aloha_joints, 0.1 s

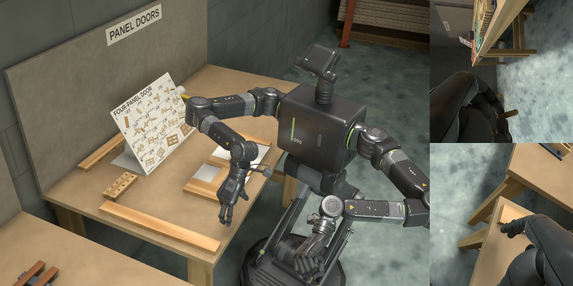R joints 101 24 -91 100 77 -85 75, 472 -28 97, -28 -1 -96, 96 3 -28, 96, tips 15 -12 123, 24 106 124, 6 106 125, -10 40 66, -21 39 59. L joints 87 61 -90 119 26 -70 27, 544 312 82, 39 59 -71, -87 49 -7, 0, tips 17 -36 106, 19 -54 108, 6 -44 65, -10 -42 57, -22 -41 52. Torso joints 269. Base. Camera 1319 603 1100, -62 -54 -57, -66 75 1
[1.515, 1.069, -1.578, 2.069, 0.454, -1.228, 0.472, 0.00, 0.017, -0.036, 0.106, 0.019, -0.054, 0.108, 0.006, -0.044, 0.065, -0.010, -0.042, 0.057, -0.022, -0.041, 0.052, 1.761, 0.411, -1.586, 1.744, 1.339, -1.487, 1.312, 1.00, 0.015, -0.012, 0.123, 0.024, 0.106, 0.124, 0.006, 0.106, 0.125, -0.010, 0.040, 0.066, -0.021, 0.039, 0.059, 0.269, 0.000, 0.000, 0.000]

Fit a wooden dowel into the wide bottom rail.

[1.505, 1.004, -1.542, 2.128, 0.526, -1.333, 0.651, 0.00, 0.018, -0.038, 0.105, 0.019, -0.050, 0.107, 0.006, -0.044, 0.066, -0.010, -0.042, 0.059, -0.021, -0.041, 0.053, 1.788, 0.554, -1.586, 1.876, 1.351, -1.475, 1.278, 1.00, 0.015, -0.012, 0.123, 0.024, 0.106, 0.124, 0.006, 0.106, 0.125, -0.010, 0.040, 0.066, -0.021, 0.039, 0.059, 0.270, 0.000, 0.000, 0.000]
